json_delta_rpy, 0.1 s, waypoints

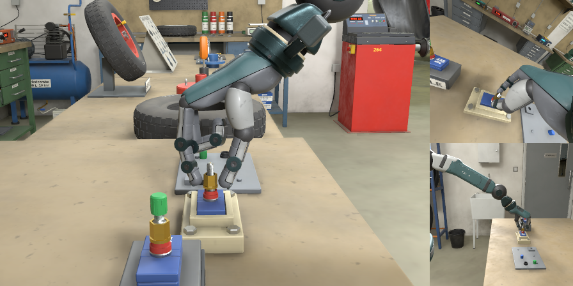R 620 -148 65, 14 19 -97, 83 -56 1, 8, tips 15 31 125, 16 63 126, 7 44 63. Camera 787 335 240, -32 -91 -26, -94 34 -1

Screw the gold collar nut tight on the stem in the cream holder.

{"arm": {"position": {"x": 1.5, "y": 2.8, "z": 1.9}, "rotation": {"roll": -20.6, "pitch": 13.5, "yaw": 31.0}, "thumb": {"thumb_x": 0.2, "thumb_y": 0.3, "thumb_z": 0.0}, "index": {"index_x": 0.1, "index_y": -0.3, "index_z": 0.0}, "middle": {"middle_x": 0.0, "middle_y": -1.1, "middle_z": 6.8}}}
